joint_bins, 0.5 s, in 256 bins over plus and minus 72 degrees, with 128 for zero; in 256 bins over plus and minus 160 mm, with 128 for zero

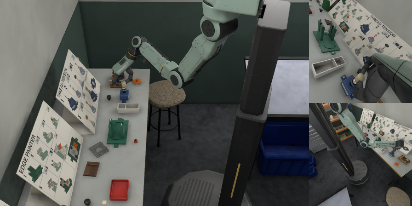R joints 31 22 80 36 -92 -72, 604 -169 96, -1 0 -100, 70 72 -1, 10, tips 22 35 129, 24 76 130, 8 53 77, -14 51 68. Torso joints 743. Base. Camera -103 1222 1313, 26 -70 -66, -94 -34 -1

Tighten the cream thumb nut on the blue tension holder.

120 109 155 97 156 201 0 128 128 128 128 128 128 128 128 128 128 128 128 128 128 128 128
